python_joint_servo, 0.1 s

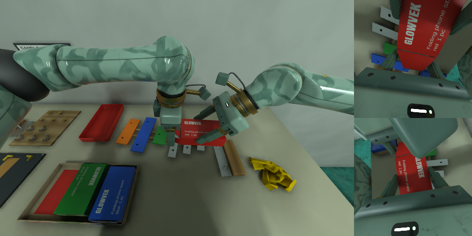R joints 110 53 -89 125 -85 59 141, 441 -65 962, 1 69 -72, 100 -2 0, 76. L joints 115 16 -89 105 139 -114 37, 444 20 943, -1 3 -100, -100 0 1, 72. Torso joints 204. Base. Camera 209 1 1239, 71 1 -71, 1 -100 0
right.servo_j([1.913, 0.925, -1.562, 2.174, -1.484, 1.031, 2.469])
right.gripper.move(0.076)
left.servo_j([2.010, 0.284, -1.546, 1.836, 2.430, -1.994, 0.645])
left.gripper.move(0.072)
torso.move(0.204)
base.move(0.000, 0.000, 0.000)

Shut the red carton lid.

right.servo_j([1.913, 0.927, -1.561, 2.174, -1.483, 1.031, 2.469])
right.gripper.move(0.067)
left.servo_j([2.009, 0.280, -1.547, 1.834, 2.429, -1.993, 0.646])
